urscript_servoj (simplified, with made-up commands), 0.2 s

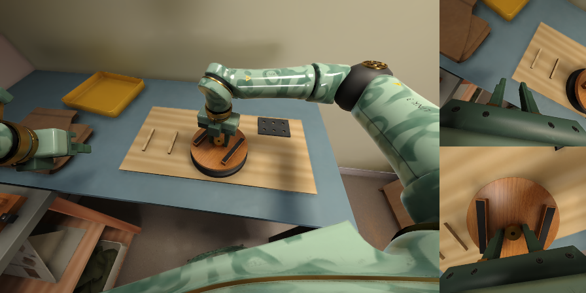R joints 90 27 -90 103 -133 106 74, 468 -87 78, 0 0 -100, -53 -85 0, 41. L joints 129 70 -122 138 88 -79 -89, 451 272 175, 49 -4 -87, -9 -100 0, 29. Torso joints 277. Camera 161 -17 501, 55 -13 -82, -23 -97 0
right: servoj([1.5646, 0.4764, -1.5691, 1.7913, -2.3298, 1.8463, 1.2889])
right: rq_move(160)
left: servoj([2.2502, 1.2209, -2.1274, 2.4089, 1.5376, -1.3791, -1.5592])
left: rq_move(188)
set_torso([0.277])

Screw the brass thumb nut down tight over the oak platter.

right: servoj([1.6265, 0.4734, -1.6437, 1.7884, -2.2492, 1.7691, 0.8345])
